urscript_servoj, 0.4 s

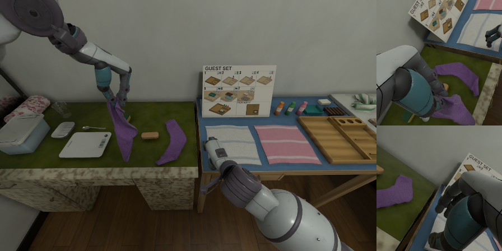R joints 34 39 -40 137 -10 -68 51, 576 -91 836, 42 7 -91, 90 13 42, 43, tips 21 26 153, 30 90 154, 5 90 154. L joints 125 65 -84 123 91 -76 23, 597 218 1115, -16 12 -98, -78 59 21, 0, tips 19 -47 153, 30 -62 155, 5 -63 155. Torso joints 440. Base. Head 0 46. Camera 216 0 1396, 70 0 -72, 0 -100 0
servoj([0.5930, 0.6800, -0.7011, 2.3890, -0.1808, -1.1953, 0.8946]) # right
rq_move(163) # right
set_thumb([0.021, 0.026, 0.153]) # right
set_index([0.030, 0.090, 0.154]) # right
set_middle([0.005, 0.090, 0.154]) # right
servoj([2.1808, 1.1381, -1.4578, 2.1535, 1.5826, -1.3305, 0.3979]) # left
rq_move(255) # left
set_thumb([0.019, -0.047, 0.153]) # left
set_index([0.030, -0.062, 0.155]) # left
set_middle([0.005, -0.063, 0.155]) # left
set_torso([0.440])
set_base([0.000, 0.000, 0.0000])
set_head([-0.0015, 0.7998])

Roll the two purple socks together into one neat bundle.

servoj([0.7623, 0.4400, -0.7902, 2.3015, -0.0616, -1.4980, 0.7866]) # right
set_index([0.030, 0.089, 0.154]) # right
servoj([2.1593, 1.2204, -1.4407, 2.1110, 1.6129, -1.3322, 0.2694]) # left
set_thumb([0.026, -0.080, 0.139]) # left
set_index([0.028, -0.039, 0.144]) # left
set_middle([0.006, -0.051, 0.148]) # left
set_base([0.000, 0.000, 0.0001])
